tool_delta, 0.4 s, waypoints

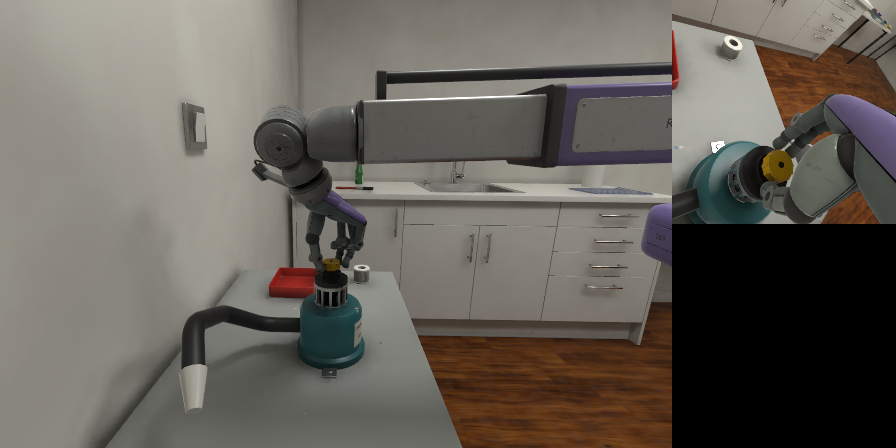R -5 194 529, -4 100 -3, 75 5 66, 35, tips 15 23 122, 24 72 123, 6 73 122, -9 32 78, -18 32 70. Base. Camera 361, 0 23 97, 100 -1 0

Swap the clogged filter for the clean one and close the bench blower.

R500500500500500500489t500507500i500494500m500494500r500500500l500500501 B500500500
